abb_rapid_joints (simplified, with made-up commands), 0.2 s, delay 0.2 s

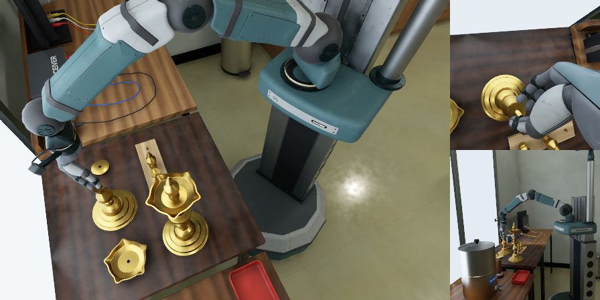R joints 29 58 67 55 50, 609 -266 163, -11 59 -80, 15 -78 -60, 21, tips 15 27 124, 22 65 125, 4 63 125. Torso joints 697. Base. Camera 670 218 855, -43 -35 -83, -64 77 1
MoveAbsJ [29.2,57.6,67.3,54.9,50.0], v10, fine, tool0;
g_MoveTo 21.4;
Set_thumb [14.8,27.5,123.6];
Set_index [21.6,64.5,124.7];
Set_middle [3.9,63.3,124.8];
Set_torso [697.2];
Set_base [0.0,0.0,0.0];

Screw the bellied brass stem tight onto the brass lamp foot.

MoveAbsJ [28.7,51.3,80.0,48.6,103.7], v300, fine, tool0;
g_MoveTo 6.3;
Set_thumb [15.8,33.4,122.6];
Set_index [20.7,60.6,123.8];
Set_middle [4.0,61.6,124.1];
Set_base [-0.1,0.0,0.0];
